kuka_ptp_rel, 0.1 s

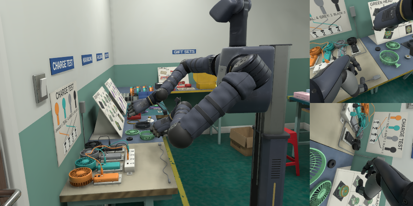R joints 84 68 -116 119 -5 -45 33, 561 -312 141, 65 -49 -58, 60 80 0, 7, tips 17 31 106, 18 63 108, 6 43 74, -10 40 66, -21 39 59. L joints 50 9 -92 112 5 -84 114, 391 -144 76, 6 -46 -89, -100 -7 -3, 11, tips 18 -28 106, 18 -65 108, 7 -44 74, -10 -40 66, -21 -39 60. Torso joints 709. Base. Camera 397 1113 521, 1 -98 -21, -100 -1 -3

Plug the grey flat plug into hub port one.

R: PTP_REL {A1 0.21, A2 0.10, A3 -0.01, A4 0.16, A5 0.26, A6 -0.03, A7 -0.21}
R: GRIP(7.1)
L: PTP_REL {A1 -0.90, A2 -0.07, A3 -0.15, A4 -1.19, A5 -1.14, A6 1.71, A7 1.47}
L: GRIP(11.0)
SET_torso({t1 -1.3})
